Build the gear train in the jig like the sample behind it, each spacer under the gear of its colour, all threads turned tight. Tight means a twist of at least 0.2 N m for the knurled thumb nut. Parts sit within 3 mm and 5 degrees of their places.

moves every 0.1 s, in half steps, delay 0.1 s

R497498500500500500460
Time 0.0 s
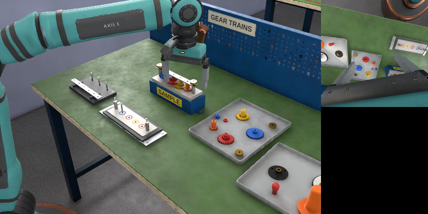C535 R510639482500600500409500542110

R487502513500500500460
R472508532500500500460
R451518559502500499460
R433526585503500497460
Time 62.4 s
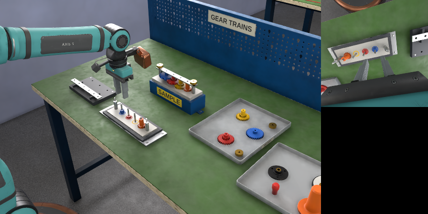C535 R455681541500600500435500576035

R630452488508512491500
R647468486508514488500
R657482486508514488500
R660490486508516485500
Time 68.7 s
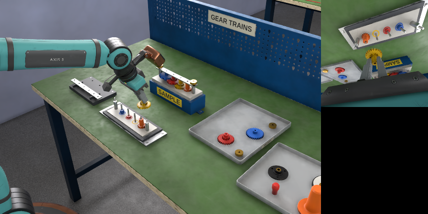C535 R473680525530592524438500578015

R459526498
R482522500
R493516498
hold
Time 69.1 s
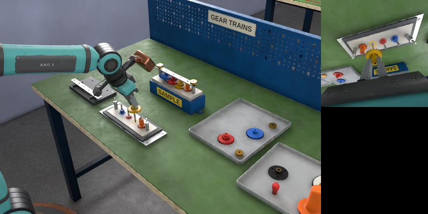C535 R466684525530593524437500578015

hold
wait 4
R499500498
hold
hold
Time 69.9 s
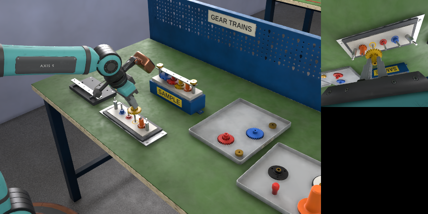C535 R466685525530593524437500578015

hold
R500500497
R500504497
R499508498
R499512498
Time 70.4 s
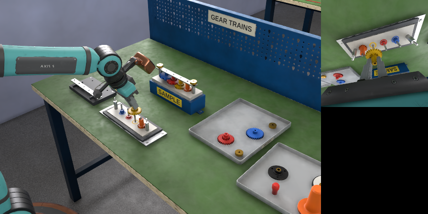C535 R466686525529593524437500578015

R499512498
R499514498
R499518498
R500498500
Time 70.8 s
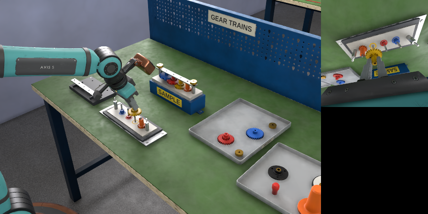C535 R466687525530592524437500578015

hold
hold
hold
hold
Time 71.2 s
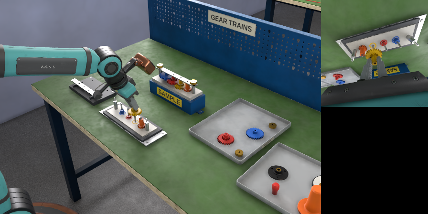C535 R466686525530593524437500578015

hold
R499496498
R499494498
hold
hold
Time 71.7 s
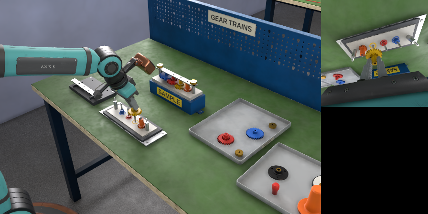C535 R466686525529593524437500578015

R500498500
R500504500
R500508500
R497512500
R497514500
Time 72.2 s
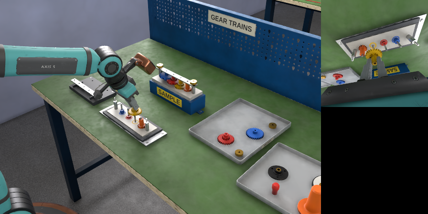C535 R466687525530592524437500578015

R499498498
hold
hold
hold
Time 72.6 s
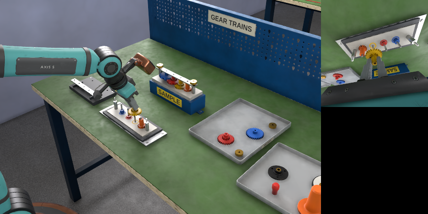C535 R466686525530592524437500578015

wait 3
R497496500
R497494500
hold
R496494498
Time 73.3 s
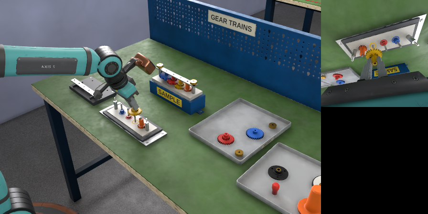C535 R466686525529593524437500578015

R496498495
R496504495
R497508497
R499512498
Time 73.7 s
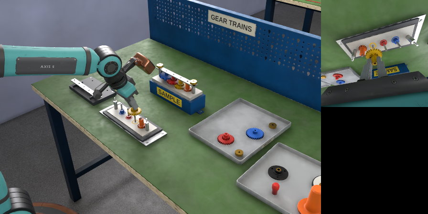C535 R466686525530593524437500578015

R499514498
R499514498
R499514498
R497512500
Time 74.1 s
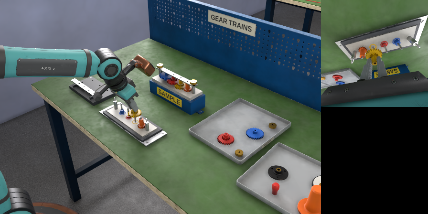C535 R466689525530593524437500578015

R497514500
R497514500
R499514498
R499514498
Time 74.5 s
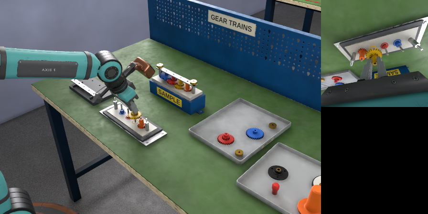C535 R466691525530593524437500578015

R499514498
R499514498
R499514498
R499512498
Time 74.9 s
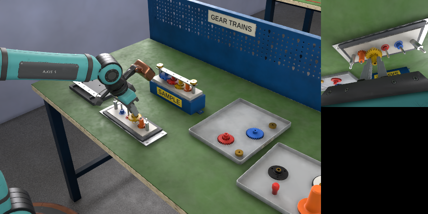C535 R466693525530593524437500578015

R499510498500506500500
R499508498500516500500
R499504498500526500500
R499502498500532500500
